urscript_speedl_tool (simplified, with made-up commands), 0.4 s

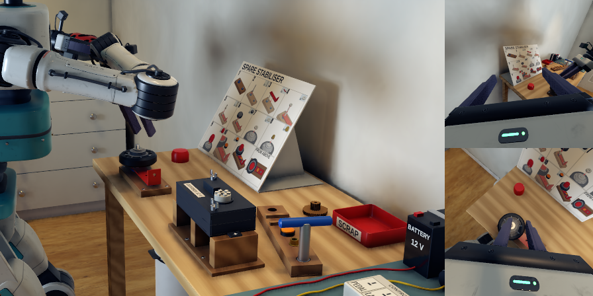R -197 427 1619, 27 86 42, 85 0 -53, 37. L -333 290 1980, 93 17 -34, -29 -24 -92, 128. Base. Camera 560, 0 28 96, 100 -2 0

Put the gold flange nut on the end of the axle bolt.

right: speedl(in_tool([-0.023, 0.255, -0.046, -0.28, 0.01, 0.50]), a=5)
right: rq_move(195)
left: speedl(in_tool([0.000, 0.000, 0.000, 0.00, 0.00, 0.00]), a=5)
left: rq_move(0)
set_base([0.000, 0.000, 0.000])
